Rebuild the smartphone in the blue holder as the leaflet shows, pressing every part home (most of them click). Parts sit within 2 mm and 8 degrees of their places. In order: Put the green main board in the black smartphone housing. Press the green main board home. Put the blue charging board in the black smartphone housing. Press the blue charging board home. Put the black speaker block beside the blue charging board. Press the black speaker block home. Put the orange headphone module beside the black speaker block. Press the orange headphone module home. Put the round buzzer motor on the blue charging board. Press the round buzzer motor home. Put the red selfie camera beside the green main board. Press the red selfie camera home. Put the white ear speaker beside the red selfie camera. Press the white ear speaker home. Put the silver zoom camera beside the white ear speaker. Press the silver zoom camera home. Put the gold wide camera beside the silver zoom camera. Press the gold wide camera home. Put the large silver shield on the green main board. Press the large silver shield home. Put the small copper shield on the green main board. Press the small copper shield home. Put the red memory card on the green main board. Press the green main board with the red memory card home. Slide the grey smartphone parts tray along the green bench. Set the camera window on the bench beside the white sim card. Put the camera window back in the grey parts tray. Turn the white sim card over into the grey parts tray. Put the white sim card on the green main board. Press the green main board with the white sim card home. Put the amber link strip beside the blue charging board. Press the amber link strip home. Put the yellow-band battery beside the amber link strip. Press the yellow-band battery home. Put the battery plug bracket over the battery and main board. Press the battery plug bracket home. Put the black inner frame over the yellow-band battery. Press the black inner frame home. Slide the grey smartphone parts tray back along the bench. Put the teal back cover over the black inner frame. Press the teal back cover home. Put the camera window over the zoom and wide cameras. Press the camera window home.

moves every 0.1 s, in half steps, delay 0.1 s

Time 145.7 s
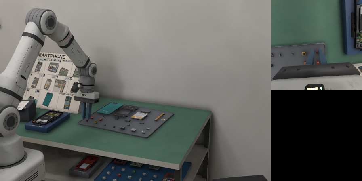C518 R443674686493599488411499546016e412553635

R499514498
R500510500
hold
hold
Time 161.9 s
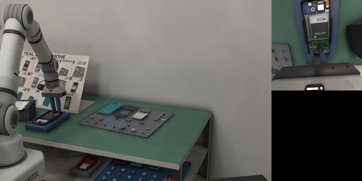C518 R406672700508600497408508537017e390548637

R500492500
hold
hold
hold
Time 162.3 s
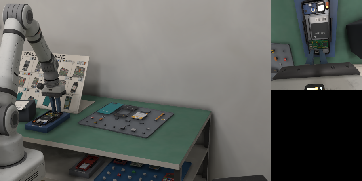C518 R406671700508600497408508537017e390547636

R500498500500500504493
R500498500503500510500
R502500499505500511500
R500502500503500510500
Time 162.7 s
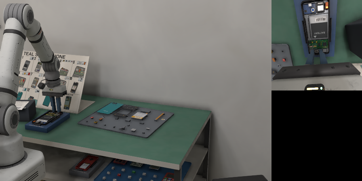C518 R406671700502600499407503537010e391547635

R498504501501500506496
R500508500
R502508499500500500497
R500508500
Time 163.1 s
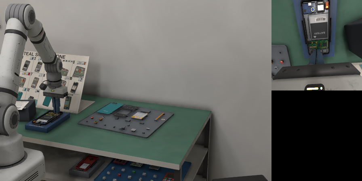C518 R406672700500600500407500537000e392548636

hold
hold
R500490500
R502478499
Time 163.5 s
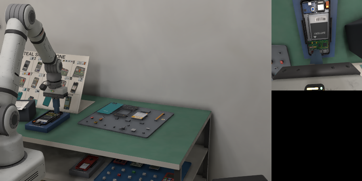C518 R406671701500600500407500537000e392547636

R509468499
R522470501500502500519
R552478501
R584488500500504500500
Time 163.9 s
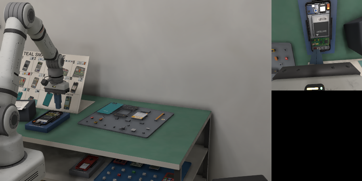C518 R410666701500600500408500538004e392546633

R602494499
R606498501500504500500
R606500501500504500500
R608502500500504500500
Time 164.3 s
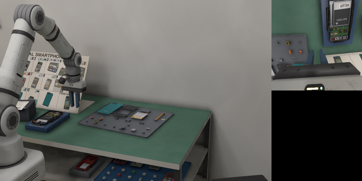C518 R435665701499600500409499541019e404549634

R608502500499504498500
R603504500499504498500
R589512500502504499500
R571520501502504499500
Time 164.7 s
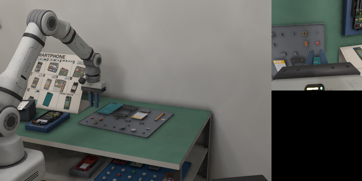C518 R454666701499600500410499543019e413553636

R542530500
R516538500
R502532499
R500520500
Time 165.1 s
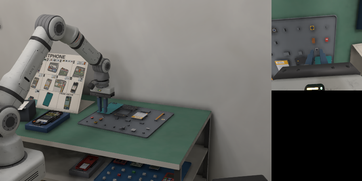C518 R462673701499600500410499544019e420559639

R500510500
hold
hold
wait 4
R500512500500498500500
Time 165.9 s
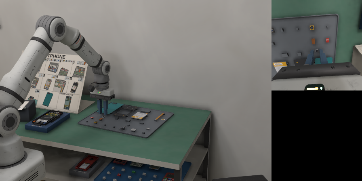C518 R462674701500600500410500544019e420560639

R500522500
R500522500500498500500
R501512502
R500506500
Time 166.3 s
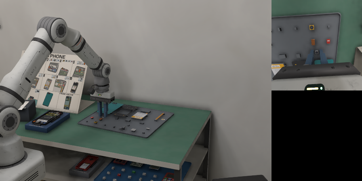C518 R462678701500600500410500543019e421562641

hold
hold
R500498500500500500497
R500498500500500500496
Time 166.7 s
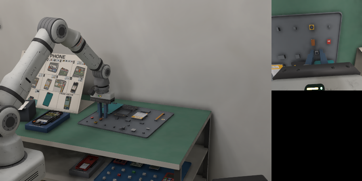C518 R462679701500600500410500543019e421562641

hold
R500500500500500500497
hold
R500500500500500500497
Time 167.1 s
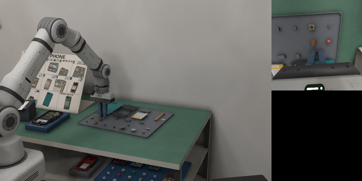C518 R462679701500600500410500543012e421562641

hold
hold
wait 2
R500488500
R498474501
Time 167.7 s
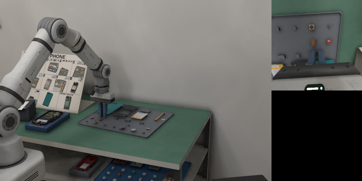C518 R462678701500600500410500543010e421561641

R497456499
R490444499
R462448500499498498500
R430462500498498497500
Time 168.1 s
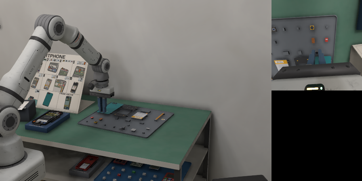C518 R460669701500600501410500543010e416556637

R409480501498498497500
R402492501498496497500
R398498501498496497500
R396498502498498497500
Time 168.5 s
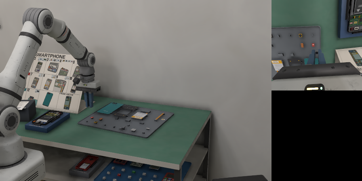C518 R441665701503600499409503541010e405550635

R395498501498498497500
R397500500498496497500
R400502500
R405504502499498498500
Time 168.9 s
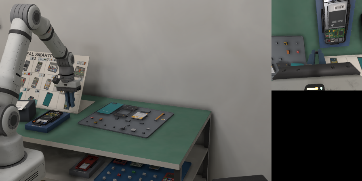C518 R421665701506600498408506539010e396547634

R421508501499498498500
R444514501499498498500
R472522501
R491526501
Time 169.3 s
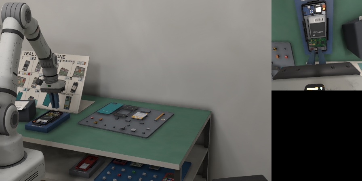C518 R403667702508600497408509538010e388547636

R499522498
R500514500
R500506500
hold
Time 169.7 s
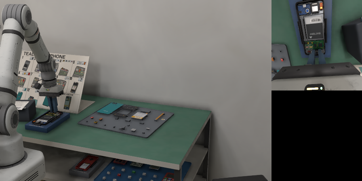C518 R402671702508600497408508538010e388548638

hold
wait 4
R500502500
hold
R500502500
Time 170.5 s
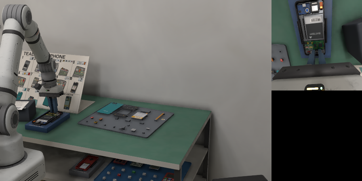C518 R402672702508600497408508538010e388548638

hold
hold
R500500500500500500504
hold
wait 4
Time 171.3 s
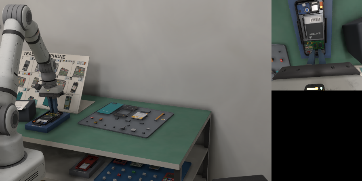C518 R402672702508600497408508538011e388549638

R500498500
R500492500
R500488500
R499490498
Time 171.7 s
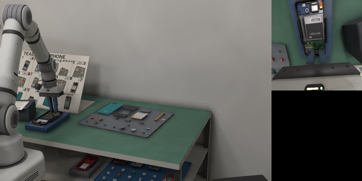C518 R403671702508600497408508538014e388548637

hold
R500500500
hold
R500500500501500502494
R500500500503500510500
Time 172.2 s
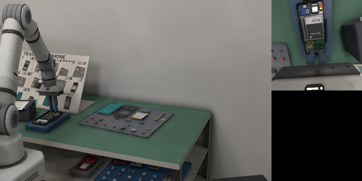C518 R402670702508600497408508538014e388548637

R500500500505500516500
R502502499505500511497
R499506498502498503497
R499508498
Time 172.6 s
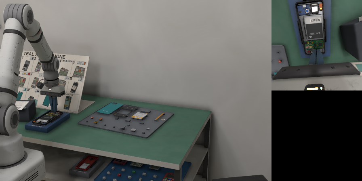C518 R403670702500600500407500538002e390547636

R500508500
hold
hold
R500492500
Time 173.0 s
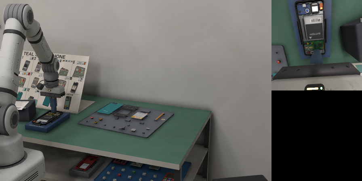C518 R402671702500600500407500537000e390548636

R502478499
R506470499500496500500
R516472495500488500521
R538480486500470500500
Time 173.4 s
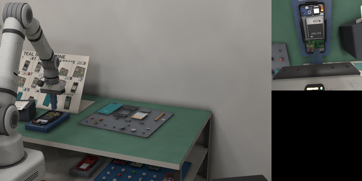C518 R404666701500600500406500533000e390546633

R563488476500452500500
R579494468500438500500
R585498467500432500500
R588500468500430500500
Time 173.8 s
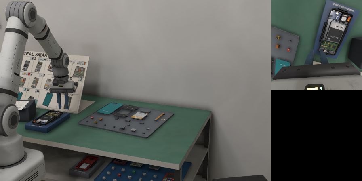C518 R417665696500600500400500497021e395545630

R590500467499428498500
R590500467499428498500
R589500465500428500500
R587502466500430500500
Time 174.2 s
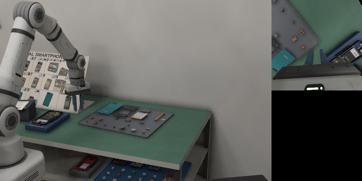C518 R437665689499600500416500447021e403545627

R582504469499434498500
R567510476499446498500
R551518480499460498500
R528530488502476499500
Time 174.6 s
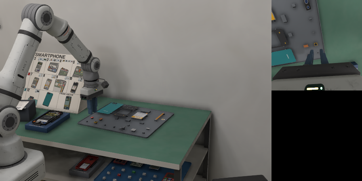C518 R453666682499600500447500415021e411547625

R511538495502490499500
R502532499
R500520500
R499510498
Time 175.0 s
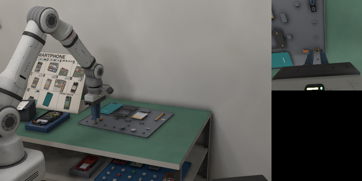C518 R456673681500600501453500412021e415550628

hold
R500500500
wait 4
R500506500
R500512500
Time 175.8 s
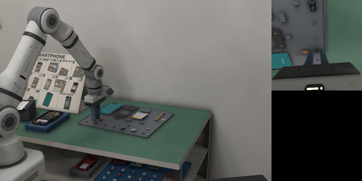C518 R456674681500600501453501412021e416550628

R500514500
R500510500
hold
hold
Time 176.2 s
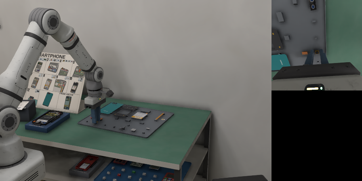C518 R456677681500600501453501412021e417551630

R500500500498500501497
hold
hold
R500498500502500499497
